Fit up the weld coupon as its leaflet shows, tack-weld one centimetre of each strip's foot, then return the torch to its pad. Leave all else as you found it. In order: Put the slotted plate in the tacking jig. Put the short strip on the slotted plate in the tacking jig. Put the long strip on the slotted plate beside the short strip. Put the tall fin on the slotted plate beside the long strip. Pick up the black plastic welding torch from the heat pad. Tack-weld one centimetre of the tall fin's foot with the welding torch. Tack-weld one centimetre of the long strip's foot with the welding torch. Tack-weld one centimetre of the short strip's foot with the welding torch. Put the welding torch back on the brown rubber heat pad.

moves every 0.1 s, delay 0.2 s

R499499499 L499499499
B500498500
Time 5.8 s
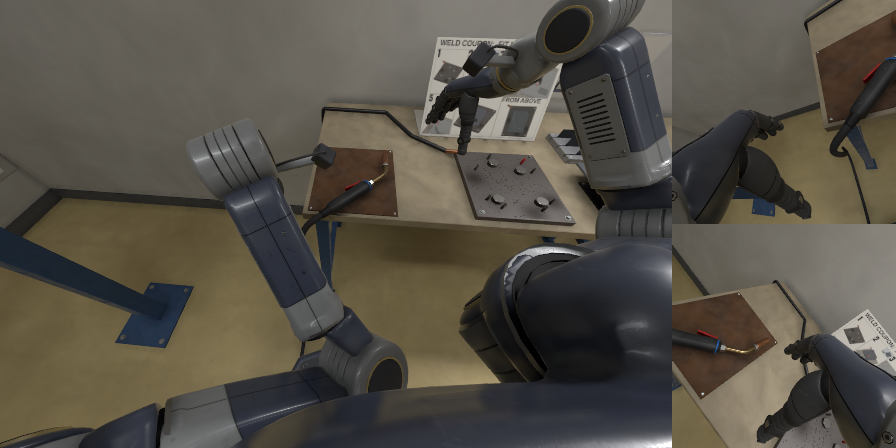C554 R558569363500600500471500596096t515488623i521606624m504606625r487607622l472604602e611566297 L469589329500600500529500404096t515512623i521394624m504394625r487393622l472396602e508588257

B499494500
B498487500
B497480500
B497474500
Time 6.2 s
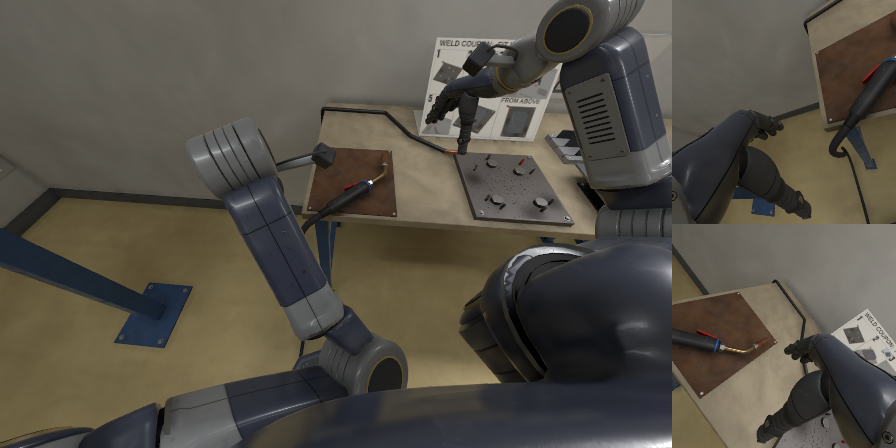C554 R559569363500600500471500596096t515488623i521606624m504606625r487607622l472604602e611566297 L469589329500600500529500404096t515512623i521394624m504394625r487393622l472396602e508588257

R502500499 L502500499 B496468500
B495462500
B494458501
B493453501
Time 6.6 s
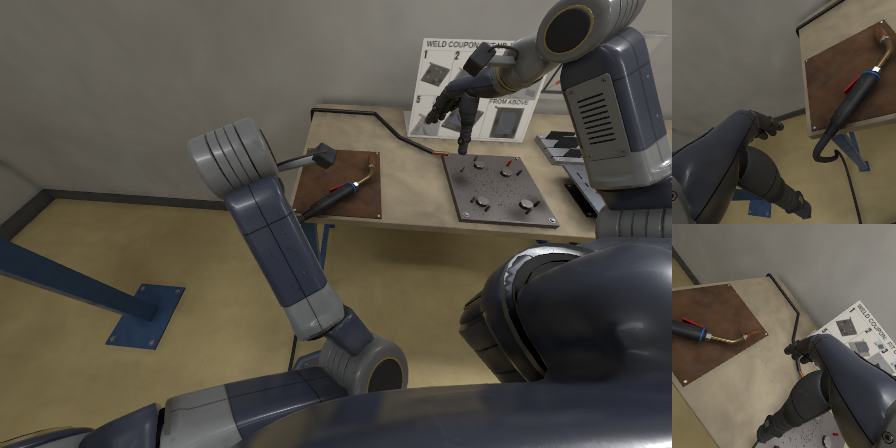C554 R559569363500600500471500596096t515488623i521606624m504606625r487607622l472604602e610566296 L469589329500600500529500404096t515512623i521394624m504394625r487393622l472396602e506588257

B493449500
B493446500
B492443500
B492440501
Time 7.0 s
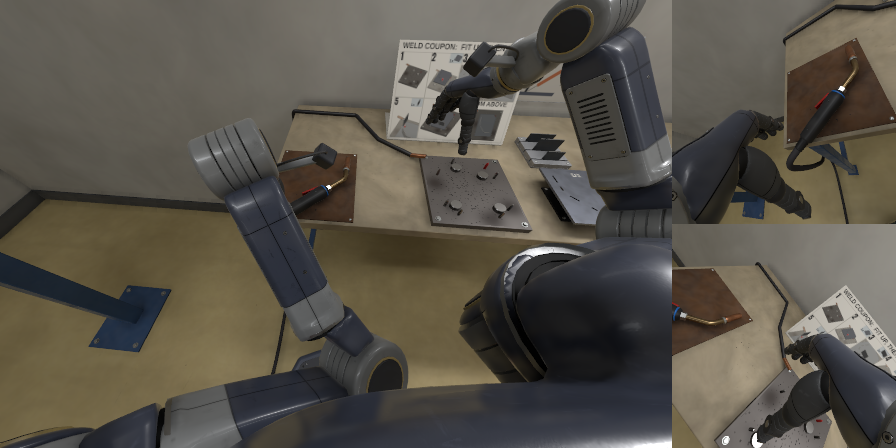C554 R559569363500600500471500596096t515488623i521606624m504606625r487607622l472604602e608566296 L469589329500600500529500404096t515512623i521394624m504394625r487393622l472396602e505588257

B492439501
B492438500
B492437500
B492438500
